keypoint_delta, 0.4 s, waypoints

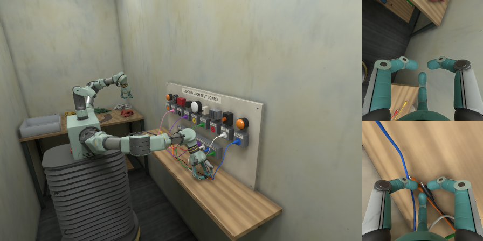R 113 630 931, 39 88 -28, -70 48 52, 22, tips 0 -20 133, 17 10 133, -16 9 133. L -490 356 1813, 1 81 59, 2 -59 81, 23, tips 0 19 133, 16 -10 132, -17 -10 133. Base. Camera 640, -1 31 95, 100 4 0

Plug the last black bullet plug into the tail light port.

R492498500479504480481505497t500500500i500500500m500500500 L500500500501497504501503496t500501500i500500500m500500500 B500500500
